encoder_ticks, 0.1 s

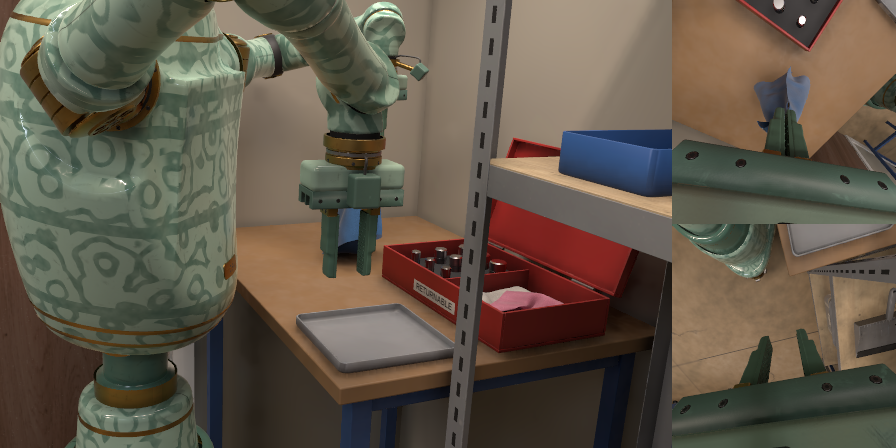R joints 131 43 -129 133 -99 77 -63, 343 -189 191, -1 -1 -100, 87 49 -1, 32. L joints 88 92 -67 124 -127 129 -52, 321 425 259, 0 0 -100, -63 -78 0, 2. Torso joints 370. Base. Camera 430 -999 449, -12 96 -25, 99 14 5
3542,2539,585,3558,917,2919,1330,32,3052,3093,1284,3459,599,3519,1454,2,370,0,0,2048

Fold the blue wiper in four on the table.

3542,2539,585,3558,917,2918,1330,32,3049,3037,1289,3442,581,3534,1460,0,370,-4,4,2067
